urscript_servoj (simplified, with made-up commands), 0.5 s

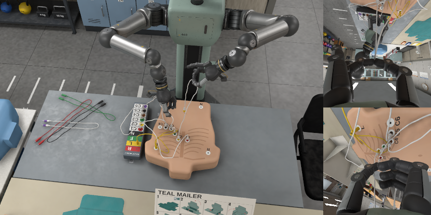R joints 102 38 -90 105 -69 -7 -15, 621 -86 229, 42 28 -86, -91 18 -38, 0, tips 0 -1 144, 23 11 108, 0 13 109, -23 11 108. L joints 127 38 -105 91 -40 46 -1, 581 16 452, 7 -75 -66, 100 7 2, 0, tips 0 2 128, 23 -87 142, 0 -13 129, -23 -77 146. Torso joints 681. Base. Camera 1559 21 1571, -59 -9 -81, -13 99 -2
right: servoj([1.7766, 0.6605, -1.5793, 1.8352, -1.1992, -0.1151, -0.2677])
right: rq_move(255)
right: set_thumb([0.000, -0.001, 0.144])
right: set_index([0.023, 0.011, 0.108])
right: set_middle([0.000, 0.013, 0.109])
right: set_ring([-0.023, 0.011, 0.108])
left: servoj([2.2235, 0.6639, -1.8346, 1.5951, -0.6981, 0.8057, -0.0125])
left: rq_move(255)
left: set_thumb([0.000, 0.002, 0.128])
left: set_index([0.023, -0.087, 0.142])
left: set_middle([0.000, -0.013, 0.129])
left: set_ring([-0.023, -0.077, 0.146])
set_torso([0.681])
set_base([0.000, 0.000, 0.0000])

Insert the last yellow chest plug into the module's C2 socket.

right: servoj([1.7818, 0.6779, -1.4919, 1.6940, -1.2329, 0.1876, -0.2832])
right: set_thumb([0.000, 0.000, 0.145])
right: set_middle([0.000, 0.012, 0.108])
right: set_ring([-0.023, 0.011, 0.109])
left: set_thumb([0.000, -0.009, 0.120])
left: set_index([0.023, -0.089, 0.140])
left: set_middle([0.000, 0.005, 0.118])
